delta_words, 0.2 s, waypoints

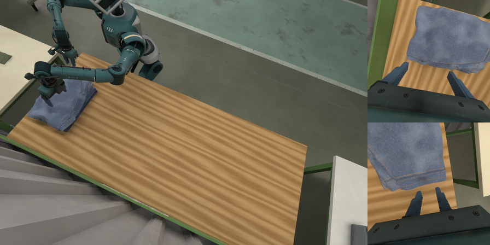R -655 954 790, -21 97 -11, -91 -16 39, 34. L -610 868 490, -24 97 -7, 32 14 94, 99. Base. Camera 1112, 7 92 39, 100 -8 0

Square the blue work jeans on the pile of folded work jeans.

R left 16 down 7 near 14 tipaway 1 tipleft 1 close 5 L right 0
